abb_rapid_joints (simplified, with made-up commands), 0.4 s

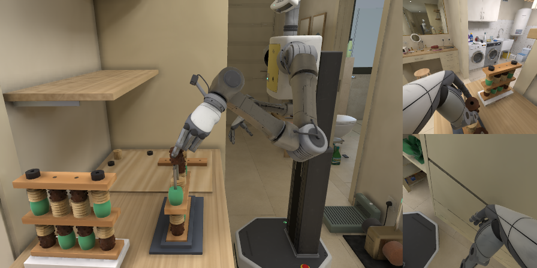R joints -34 17 -26 140 -3 -89 20, 222 -246 842, -38 0 -93, 93 2 -38, 104, tips 9 -10 133, 25 112 135, 7 113 135, -11 113 131. L joints 4 46 24 113 19 -90 85, 524 678 1132, 53 -11 -84, -15 -99 3, 18, tips 15 -28 134, 17 -75 135, 7 -48 67, -11 -47 60. Torso joints 857. Base. Camera 446 1361 1400, 2 -95 -31, -100 -2 -1
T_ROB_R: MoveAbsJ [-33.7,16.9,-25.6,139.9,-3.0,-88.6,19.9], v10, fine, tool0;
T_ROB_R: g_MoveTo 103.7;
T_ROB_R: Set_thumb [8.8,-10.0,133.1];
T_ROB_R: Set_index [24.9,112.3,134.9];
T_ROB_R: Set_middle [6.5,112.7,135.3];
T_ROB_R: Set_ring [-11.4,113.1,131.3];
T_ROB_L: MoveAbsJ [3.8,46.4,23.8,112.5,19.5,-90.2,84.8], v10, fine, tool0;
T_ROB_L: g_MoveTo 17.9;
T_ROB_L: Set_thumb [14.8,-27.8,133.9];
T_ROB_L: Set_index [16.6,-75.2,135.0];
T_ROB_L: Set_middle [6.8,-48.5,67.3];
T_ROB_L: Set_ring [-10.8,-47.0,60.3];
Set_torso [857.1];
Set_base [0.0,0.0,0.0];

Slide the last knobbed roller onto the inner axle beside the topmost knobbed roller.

T_ROB_R: Set_index [24.9,112.2,134.9];
T_ROB_R: Set_middle [6.5,112.7,135.4];
T_ROB_R: Set_ring [-11.4,113.0,131.4];
T_ROB_L: MoveAbsJ [3.7,46.1,23.6,112.4,19.2,-89.7,84.8], v10, fine, tool0;
T_ROB_L: g_MoveTo 2.8;
T_ROB_L: Set_thumb [14.3,-52.6,126.7];
T_ROB_L: Set_index [20.6,-50.1,126.9];
T_ROB_L: Set_middle [6.8,-48.5,67.2];
T_ROB_L: Set_ring [-10.8,-47.1,60.3];
Set_base [0.0,0.1,0.0];
